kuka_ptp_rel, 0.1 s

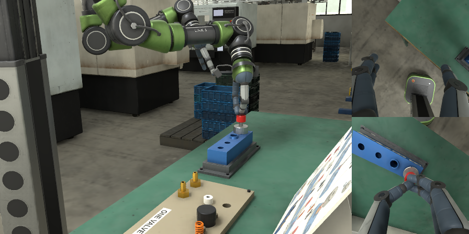R joints -24 24 67 -38 -105 -74, 570 -78 132, -1 -1 -100, -3 100 -1, 0, tips 0 -1 141, 12 2 144, -12 3 144. L joints 12 -4 116 40 -94 84, 507 238 218, 37 7 -93, 8 -100 -4, 126, tips 0 75 145, 12 -74 147, -12 -74 147. Torso joints 831. Base. Camera 376 -1107 397, 0 97 -26, 100 -1 -3

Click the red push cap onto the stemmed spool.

R: PTP_REL {A1 -0.08, A2 -0.18, A3 0.45, A4 -0.08, A5 -0.23, A6 -0.10}
R: GRIP(23.3)
R: SET_thumb({thumb_x 0.0, thumb_y -1.2, thumb_z 0.0})
R: SET_index({index_x 0.0, index_y 1.7, index_z 0.4})
R: SET_middle({middle_x 0.0, middle_y 1.6, middle_z 0.4})
L: PTP_REL {A1 0.12, A2 -0.14, A3 0.14, A4 0.07, A5 -0.04, A6 -0.10}
